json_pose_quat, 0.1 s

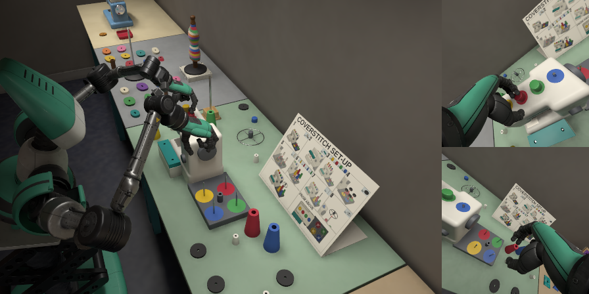R 559 -260 324, 1 0 -100, 100 0 1, 37, tips 15 21 124, 24 73 126, 7 73 125, -10 41 65, -21 39 60. L 615 45 263, 0 0 -100, -100 -1 0, 34, tips 15 -23 124, 24 -71 126, 6 -71 126, -10 -40 66, -21 -39 59. Base. Camera 288 -1046 1008, 31 71 -63, 92 -40 0
{"right": {"position": [0.559, -0.260, 0.324], "rotation": [0.003, 0.706, 0.708, 0.003], "gripper": 0.037, "thumb": [0.015, 0.021, 0.124], "index": [0.024, 0.073, 0.126], "middle": [0.007, 0.073, 0.125], "ring": [-0.010, 0.041, 0.065], "little": [-0.021, 0.039, 0.060]}, "left": {"position": [0.615, 0.045, 0.263], "rotation": [0.002, -0.709, 0.705, -0.001], "gripper": 0.034, "thumb": [0.015, -0.023, 0.124], "index": [0.024, -0.071, 0.126], "middle": [0.006, -0.071, 0.126], "ring": [-0.010, -0.040, 0.066], "little": [-0.021, -0.039, 0.059]}, "base": [0.000, 0.000, 0.000]}

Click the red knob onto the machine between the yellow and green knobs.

{"right": {"position": [0.559, -0.260, 0.325], "rotation": [0.003, 0.706, 0.708, 0.004], "index": [0.024, 0.074, 0.126], "little": [-0.021, 0.039, 0.059]}, "left": {"position": [0.635, 0.045, 0.266], "rotation": [-0.001, -0.709, 0.706, 0.003], "index": [0.024, -0.072, 0.126], "middle": [0.007, -0.071, 0.126]}}
